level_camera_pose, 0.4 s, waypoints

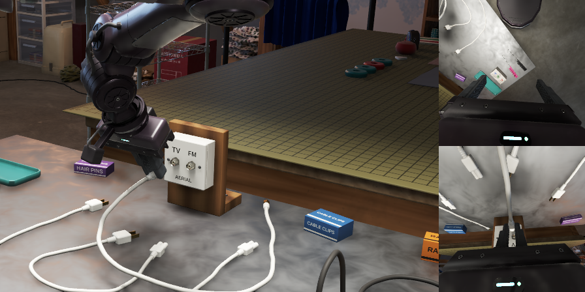R -93 402 1124, 29 81 52, -87 0 49, 12. L -570 101 1093, 0 100 0, -97 0 -24, 110. Camera 509, 1 30 95, 100 -4 0
R477601531529581552413500549012 L358525523500600500403500476110

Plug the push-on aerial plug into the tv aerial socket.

R479600535529581551413500550000
